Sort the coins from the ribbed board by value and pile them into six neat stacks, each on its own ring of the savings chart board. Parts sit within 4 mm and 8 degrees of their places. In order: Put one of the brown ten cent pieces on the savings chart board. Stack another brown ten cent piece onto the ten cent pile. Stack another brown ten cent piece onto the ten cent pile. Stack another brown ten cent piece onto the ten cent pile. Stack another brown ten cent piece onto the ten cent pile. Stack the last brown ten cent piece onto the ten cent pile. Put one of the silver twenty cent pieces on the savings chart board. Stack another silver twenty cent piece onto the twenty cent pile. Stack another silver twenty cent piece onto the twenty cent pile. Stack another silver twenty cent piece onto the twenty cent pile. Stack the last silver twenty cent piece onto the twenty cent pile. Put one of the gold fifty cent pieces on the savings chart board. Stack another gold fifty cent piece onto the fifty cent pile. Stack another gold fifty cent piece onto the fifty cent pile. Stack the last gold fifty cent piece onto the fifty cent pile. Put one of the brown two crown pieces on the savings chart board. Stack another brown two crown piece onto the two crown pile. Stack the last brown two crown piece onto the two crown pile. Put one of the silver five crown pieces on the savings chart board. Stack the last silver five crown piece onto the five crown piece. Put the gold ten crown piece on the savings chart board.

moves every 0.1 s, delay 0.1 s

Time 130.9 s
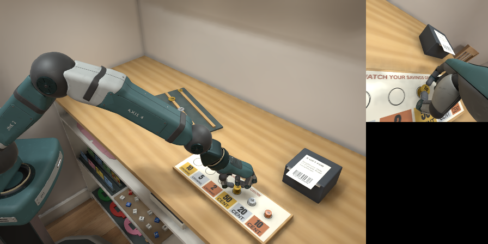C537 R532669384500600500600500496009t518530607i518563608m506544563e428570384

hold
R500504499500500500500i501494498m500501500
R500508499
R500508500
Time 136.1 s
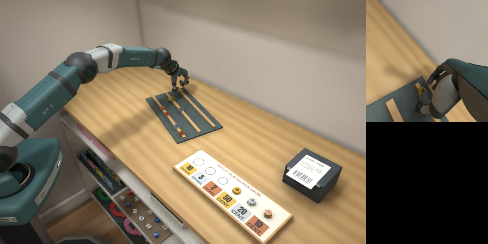C537 R488670536500600500565500576013t517527606i517567608m506543574e417595446

R500507499
R500505500
hold
hold
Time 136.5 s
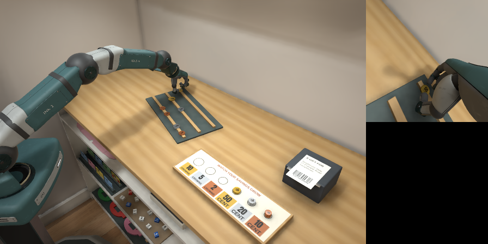C537 R488673535500600500565500576013t517527606i517567608m506543574e417596446

Rt501505500i501495500
hold
Ri500495500
Rt500501500
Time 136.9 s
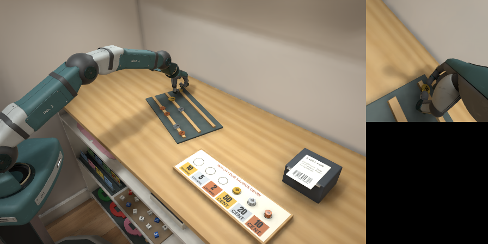C537 R488673536500600500565500576008t518530606i518564608m506543574e417596446

Rt499499499i500498499
Rt500502498i501496498m500500497
Rt500504497i501495497
R500496500t501504498m500500497
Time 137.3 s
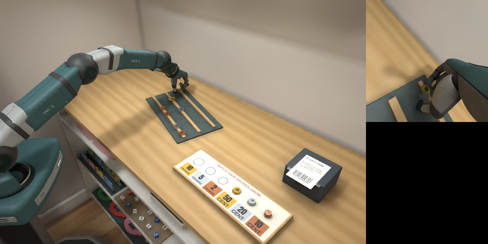C537 R488673536500600500565500576008t517530606i518563608m506543572e417596446

R500492499t500504499i500495499m500500497
R502488495t500502499i500496499m500500497
R503487490500501500500m500500497
R506486480500503500500
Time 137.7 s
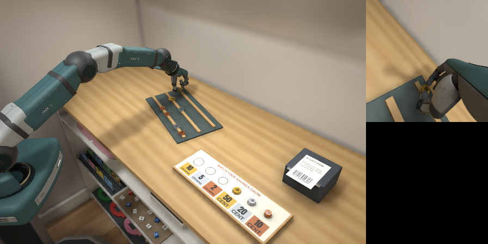C537 R488669534500600500565500576008t518530607i518563608m506543569e417594445

R509487470500504500500m500501498
R512491459500506500500
R515497452500507500500
R516499450499507500500
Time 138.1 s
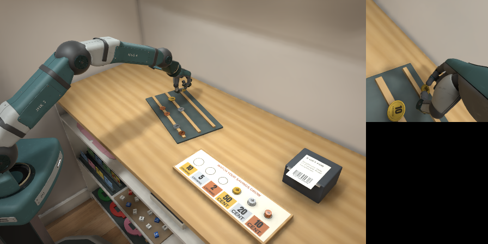C537 R492665520500600501570499571009t518530607i518563608m506544566e416584439

R516500449499507501500i501496498
R516500448500508501500t500503499
R517500448500508500500m500500499
R517499448499508500500t500504498i501495497m500500498
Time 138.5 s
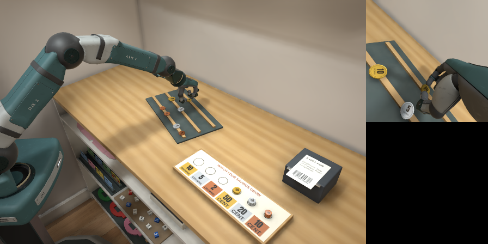C537 R499665498500600501578500562009t518530607i518563608m506544566e417574428

R517500448499508500500
R517500448500509500500t500505497i501494497m500501498
R517500448500509500500t500504498i501495498
R516500448499509500500
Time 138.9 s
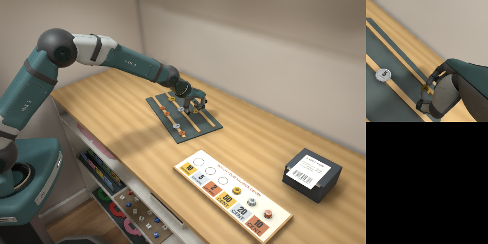C537 R505665476500600501585499552009t518530607i518563608m506545564e417568419

R516499448499509500500t500503498i500496498
R517499448499509500500i500497499
R517500447499509500500t500502499m500499501
R517501447500509500500i501496498m500499502
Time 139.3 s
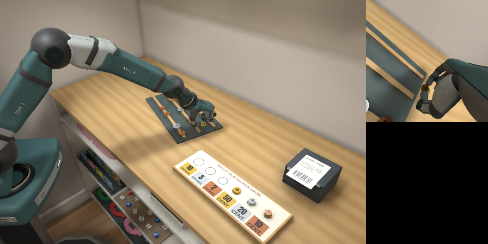C537 R512665454500600500592500540009t518530607i518563608m506545563e418565410

R516500447500510500500t500503498
R516499448500510500500
R516499447499509500500t500502499
R517500447499509500500t500503498
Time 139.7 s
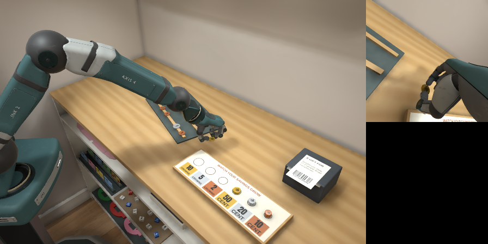C537 R518665432500600501596500526009t518530607i518563608m506544565e420564402

R517500447500509500500i501495498
R516500448500510500500t500504498m500500499
R516500447500509500500t500505498i501494498m500501498
R516502447499509500500t500505497i501494497
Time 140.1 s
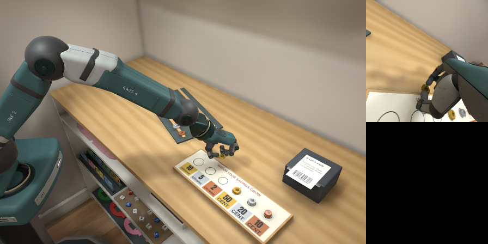C537 R525665410500600500599500512009t518530607i518563608m506544565e423564394

R515504448500509500500
R514505454500508500500m500500499
R511505462500506500500
R507505473499504500500
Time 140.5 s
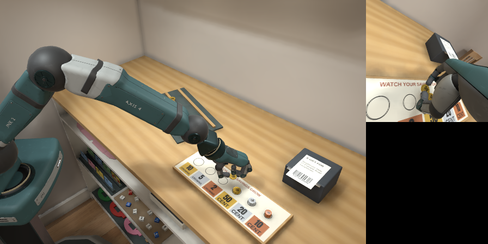C537 R531667390500600500600500500009t518530607i518563608m506545563e426568387

R504504482500503499500t500503498i500495498
R502503490t500502499i500497499m500500501
Rm500499502
Rm500499503
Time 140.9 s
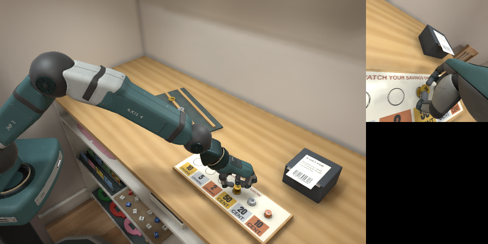C537 R532668384500600500600500496009t518530607i518563608m507545563e428569384

hold
R500500500
R500504500
R499508500
R499507500
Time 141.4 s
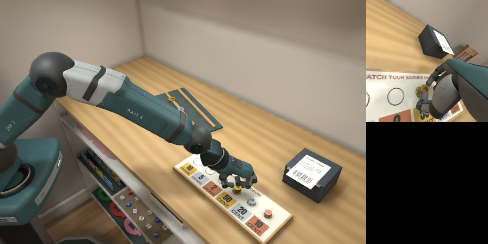C537 R532669384500600500600500496008t518530607i518563608m506544566e428570383

R499504500t500501499m500500501
R500502500i500499500
Rt500499500i500501500m500500499
Rt500497501i500503500m500500499
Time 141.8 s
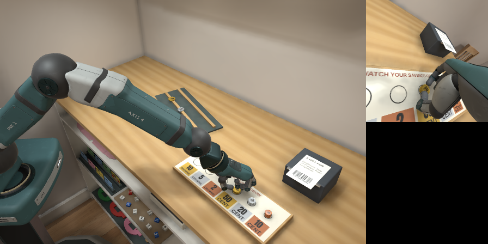C537 R532671384500600500600500496008t518530607i518563608m506544566e429570383

hold
Rt500499500m500500503
Rt499497499i499503499m500500506
R500496500m500500506
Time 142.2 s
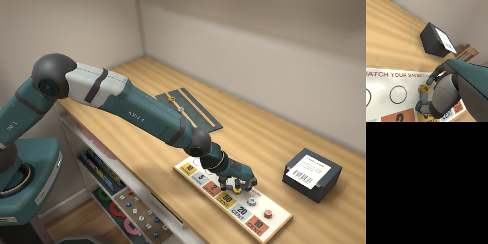C537 R532671384500600500600500496012t518528607i518566608m506544566e429571383

R499492500m500500505
R497490503500499500500i500501500
R495490508500498500500m500500502
R491490517500497500500
